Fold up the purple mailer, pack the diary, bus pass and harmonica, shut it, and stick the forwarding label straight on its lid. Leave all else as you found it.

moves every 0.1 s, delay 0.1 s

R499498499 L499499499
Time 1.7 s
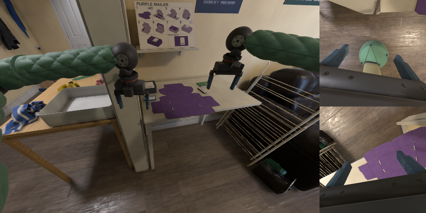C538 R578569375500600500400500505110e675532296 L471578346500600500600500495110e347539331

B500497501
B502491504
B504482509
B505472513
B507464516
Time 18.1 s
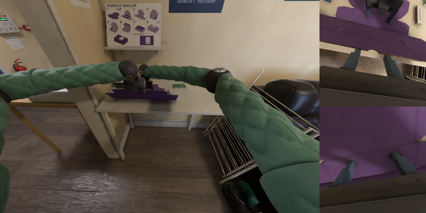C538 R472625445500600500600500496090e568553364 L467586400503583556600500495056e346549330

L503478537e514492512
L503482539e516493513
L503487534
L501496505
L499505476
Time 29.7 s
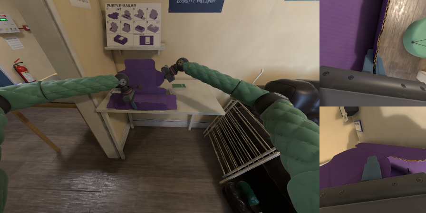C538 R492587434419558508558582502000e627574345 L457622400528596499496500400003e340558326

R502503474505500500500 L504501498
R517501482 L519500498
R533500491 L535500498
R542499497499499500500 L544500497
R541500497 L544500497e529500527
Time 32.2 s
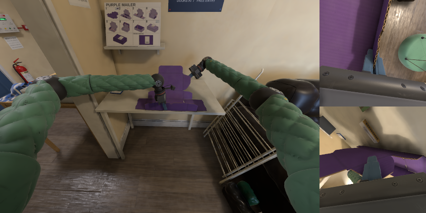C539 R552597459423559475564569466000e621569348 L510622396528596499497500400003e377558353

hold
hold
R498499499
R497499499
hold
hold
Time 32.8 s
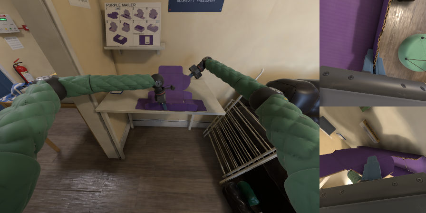C539 R552597459423559475564569466000e621569348 L510622396528596499497500400003e377558353

R501499500501500499500 L500500499500500500540
R509504507505499496500 L500500499500500500540
R515509513508498493500 L500499499500500500540
R510506510506498495500 L499498499500500500540
L499498499500500500527
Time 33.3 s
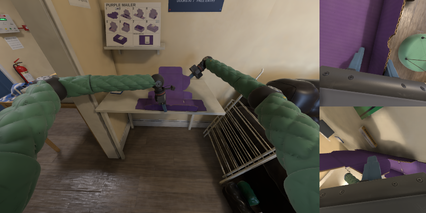C539 R555599463427565478568567471000e619567349 L510623396527596499497500400049e377558353

hold
R501498498 L500495499
L500480499e503492502
L501462499
R499498498 L501453499
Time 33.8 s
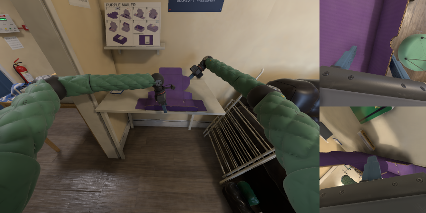C539 R556600464428566478570567473000e618567350 L510619396527596499497499400076e377556353

L498456501
L483473513e495491497
L468492526500500499500
L458505528500500494500
L455513522500500488500
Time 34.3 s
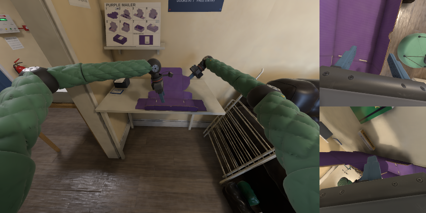C539 R556600464428566478569567473000e618567350 L504603403528596499497500400076e373548351

L454518517500500482500e458536472
L455523512499500479500
L463529508499500479500
L471534507500500482500
L484527504500499489500
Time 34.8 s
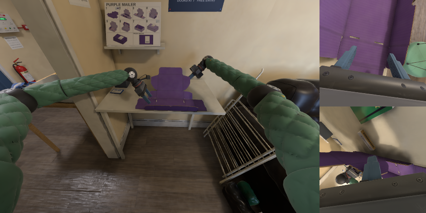C539 R556599464428566478570567473000e619567350 L483612411553585497496499400076e350567334

R500498497 L496517501
R494493489497501503500 L502512499e506507504
R487487480493503507500 L502511498
R483484476492503508500 L501510498
R483485476493503508500
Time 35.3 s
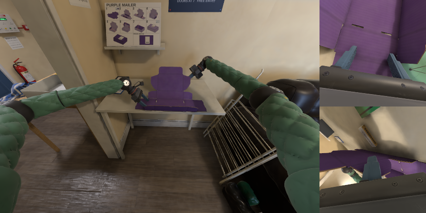C539 R554598461426563477567568470000e622568348 L477623413565576498497500400076e347575329

R483487476500503507500
R486488475508502506500
R491488473515501504500
R495489472520500501500
R496491471522500500500
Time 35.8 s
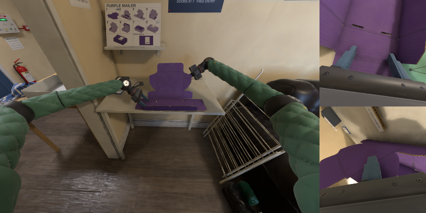C538 R546591447418554484557577471000e637574339 L476624414565576498497500400076e346575330

R498492471522500499500
R499494471522500499500
R499497470521500500500
R498500471514500500500e521504478
R498503473505499499500
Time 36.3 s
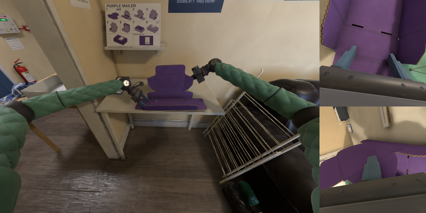C538 R545588432418557508558581504000e657577322 L476624414565576498497500400076e346575330

R496509481496498493500
R495514491489497487500
R493515496487497484500
R493518496487497481500
R490524499488496476500
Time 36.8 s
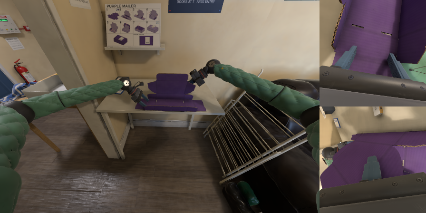C538 R543594424429570500570571501000e657572323 L476624414565576498497500400076e347575331

R487530504489496471500
R484532508492497469500
R483529508495498469500
R485520499500499472500
R489510490504500476500
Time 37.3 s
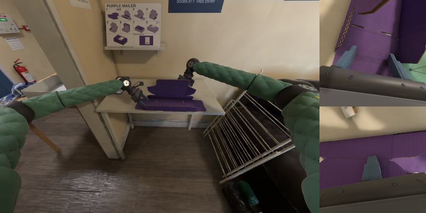C538 R536609426472595483596527496000e636560341 L476624414565576498497500400076e347575330

R494505488506501483500
R495503491506501489500
R498501495
R499500497501500499500
hold
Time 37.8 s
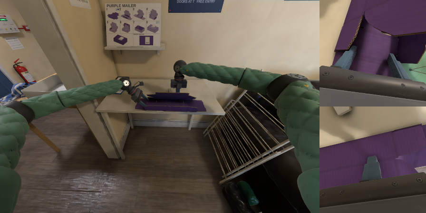C538 R533613422500600491600500497000e630552345 L476624414565576498497500400076e347575330

L501510498
R499501498
R499503495
R498506492500501501500
R498508491
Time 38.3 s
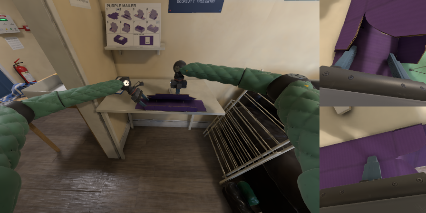C538 R533613422501600492600499497000e630552345 L477624414566575498497500400076e347575330

R499511492
R499514493
R499516493
R499518493e496509502
R499520494
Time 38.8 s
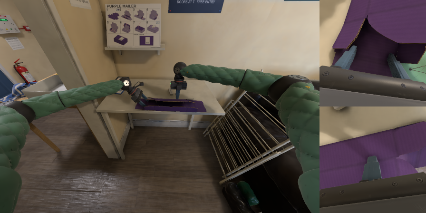C538 R533615420500600493600500496000e631553345 L477624414565576497496500400076e347576331

R499522494
R499525495
R499526496
R500526497
hold
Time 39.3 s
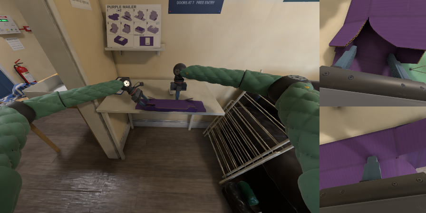C538 R533616421500600492600500496000e631554346 L476624415565576497496500400076e347576332

R500527497
hold
hold
hold
hold
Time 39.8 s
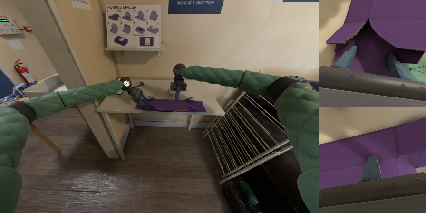C538 R533617421500600491600500496000e630554347 L477624416565576497496500400076e348576333

hold
hold
hold
hold
hold
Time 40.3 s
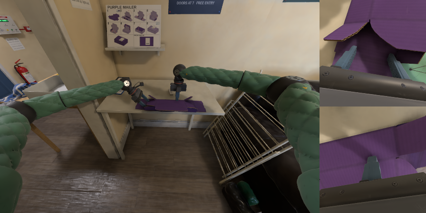C538 R533617420500599490600499496000e630555347 L477624416565576497496500400076e348576333

hold
hold
hold
hold
hold
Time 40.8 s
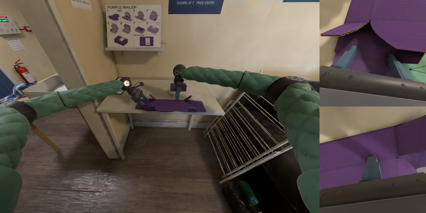C538 R533618420500599490600499496000e630555347 L477624416565576497496500400076e348576333

hold
hold
hold
hold
hold
